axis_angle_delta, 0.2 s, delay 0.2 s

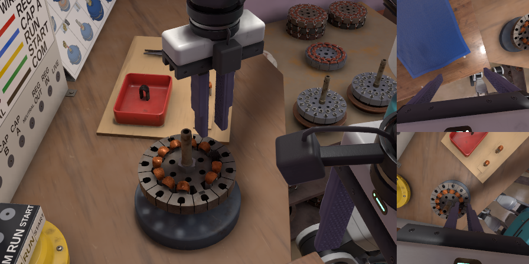R 465 -55 936, 0 -1 -100, -96 -29 0, 23. L 405 285 1008, 0 0 -100, 0 -100 0, 128. Camera 584 450 1401, -14 -72 -68, -98 19 0

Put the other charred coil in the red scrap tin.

right position: -0.1 1.6 -2.4; rotation: 0.14 0.06 -0.99 3.8
left position: 0.0 0.0 0.0
